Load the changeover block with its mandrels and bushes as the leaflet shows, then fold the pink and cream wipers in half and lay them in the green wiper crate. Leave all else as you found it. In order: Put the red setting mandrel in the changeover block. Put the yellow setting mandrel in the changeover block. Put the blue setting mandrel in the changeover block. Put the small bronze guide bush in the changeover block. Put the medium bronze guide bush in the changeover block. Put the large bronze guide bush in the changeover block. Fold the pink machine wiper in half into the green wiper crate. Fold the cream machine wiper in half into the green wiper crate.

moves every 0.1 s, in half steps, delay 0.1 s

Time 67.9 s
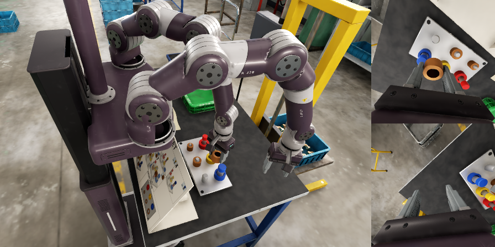C545 R589671367500600499402500519063e552553364 L538683390500600500431500573046e513562408

L450534456508470496500
Re500502500 L471536475515474489500e478534449
L484534489515478485500
L492530496513482485500
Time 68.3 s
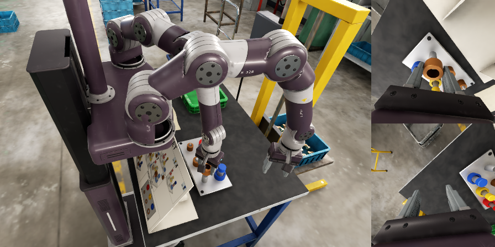C545 R589671367500600499402500519063e552553364 L529690381504599510417498556046e507569396

L496518500507490488500
hold
L498496500
hold
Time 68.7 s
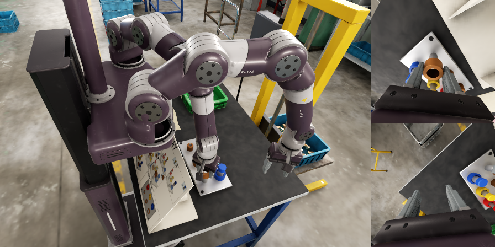C545 R589671367500600499402500519063e552553364 L529694381509599514414501551046e504573392

hold
L498502500
L498506500
L498508500
L498508498
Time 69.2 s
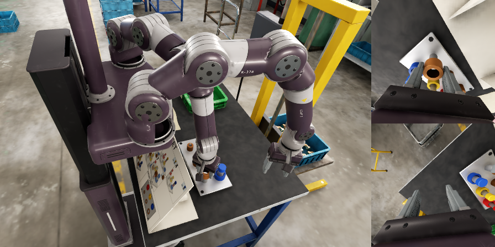C545 R589671367500600499402500519063e552553364 L529695381509599514414501551046e504575392

L498508498
L500506500
L498508500
L496510498
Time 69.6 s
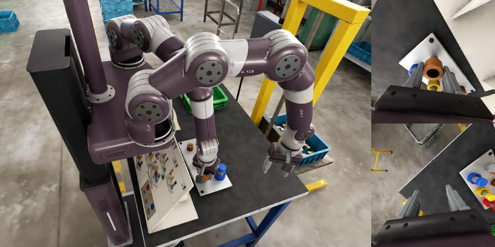C545 R589671367500600499402500519063e552553364 L529698381510598515414501551046e504577392

L496510498
L496508498
L496508498
L496508498
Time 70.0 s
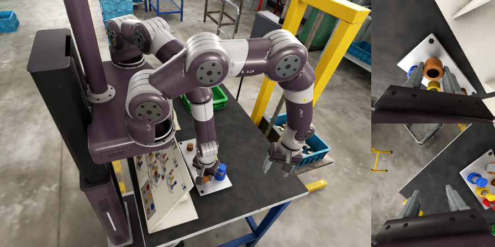C545 R589671367500600499402500519063e552553364 L529700381510598515414501551046e504580392

L496508498
L496508498
L496508498
L496508498
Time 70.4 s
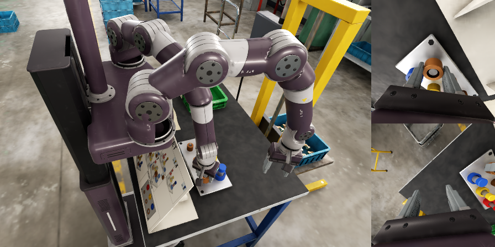C545 R589671367500600499402500519063e552553364 L529703381509598515414501551046e504582392

L496508498
L496504498
L496502498
L496502498
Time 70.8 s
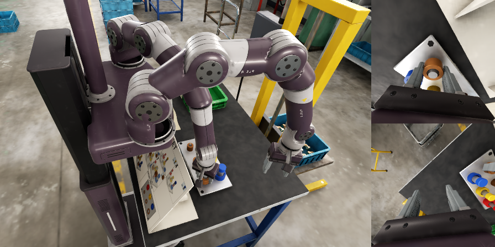C545 R589671367500600499402500519063e552553364 L529705381509598515414501551046e504584392

L496502498
L496500498500500500500
hold
hold
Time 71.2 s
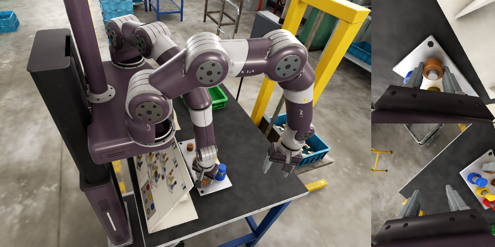C545 R589671367500600499402500519063e552553364 L529706381509598515414500551046e504585392

L498496500
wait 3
L498496502
hold
hold
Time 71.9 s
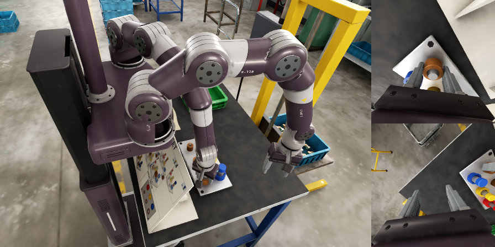C545 R589671367500600499402500519063e552553364 L529706381509598515414501551046e504585392

hold
L498498502500500500522
hold
hold
hold
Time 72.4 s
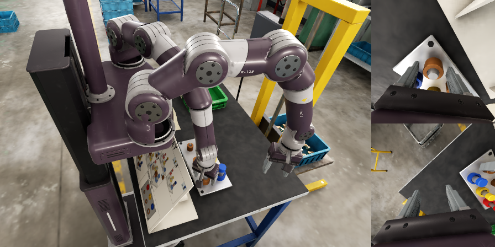C545 R589671367500600499402500519063e552553364 L529706381509599515414500551068e504585392

hold
L496484500
L494462498
L494444502494500506500
L496434506485500513500
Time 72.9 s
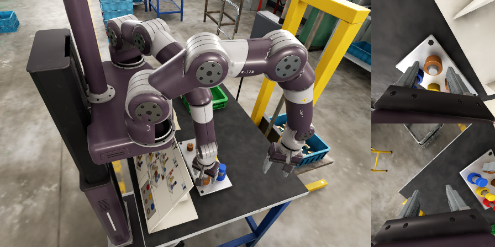C545 R589671367500600499402500519063e552553364 L529702380509599514414501551068e504581392

L499434526481500515500
L504440552481500511500
L507454576486500505500
L510468597
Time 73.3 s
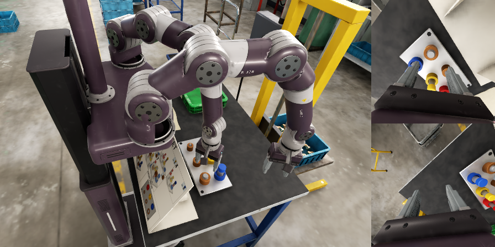C545 R589671367500600499402500519063e552553364 L530687388500600500414500551068e510566400

L511480607
L511490611
L511498613
L511500613
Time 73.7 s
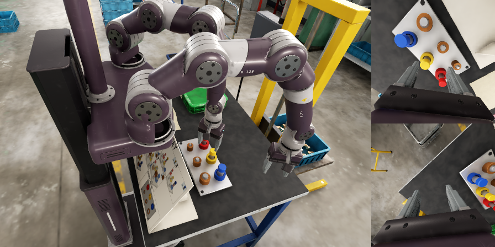C545 R589671367500600499402500519063e552553364 L532683408500600499414501551068e516558416

L513506611
L511514611
L507526604
L506544592
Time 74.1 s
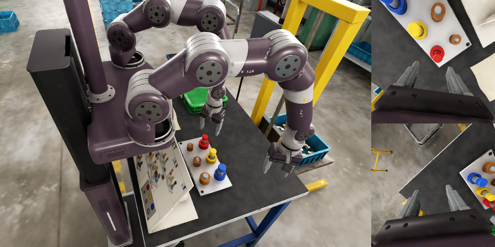C545 R589671367500600499402500519063e552553364 L536686434500600498414500551068e521559435

L503552566
L498548536
L497532514
hold
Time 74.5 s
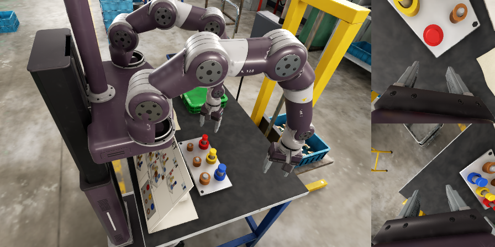C545 R589671367500600499402500519063e552553364 L537696446499600499414500551068e524569446

hold
hold
hold
B499502500
